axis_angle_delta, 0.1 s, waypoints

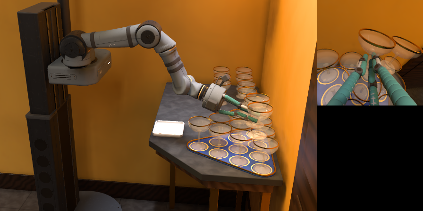R 802 -189 152, 94 -21 -28, 13 -54 83, 15. Base. Camera 672 -1604 801, -15 90 -40, 99 17 1

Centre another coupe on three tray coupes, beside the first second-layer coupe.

position: 0.0 0.0 -0.1; rotation: 0.15 0.98 -0.14 0.1; gripper: 2.5
base: 0.0 0.0 0.0
